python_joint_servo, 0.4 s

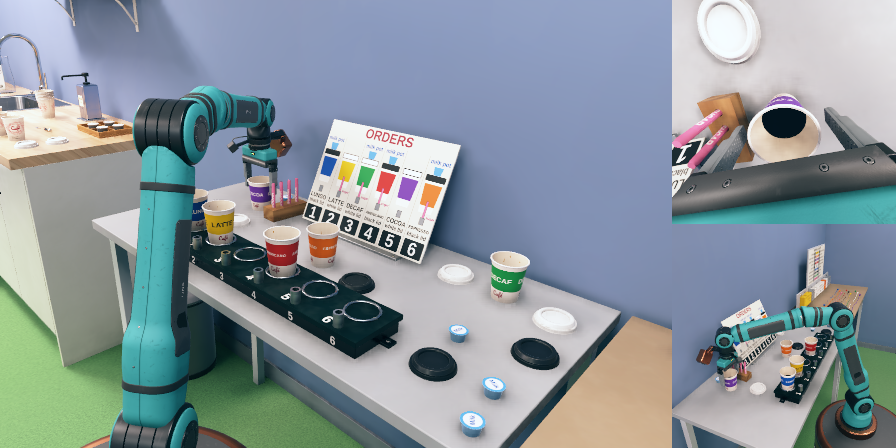R joints -58 14 86 0 79 35, 454 629 70, 0 0 -100, -39 92 0, 108. Base. Camera 60 -871 572, 37 85 -37, 92 -39 2
arm.servo_j([-1.012, 0.249, 1.509, 0.001, 1.378, 0.609])
arm.gripper.move(0.108)
base.move(0.000, 0.000, 0.000)

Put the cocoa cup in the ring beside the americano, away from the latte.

arm.servo_j([-1.011, 0.250, 1.508, 0.001, 1.379, 0.608])
arm.gripper.move(0.068)
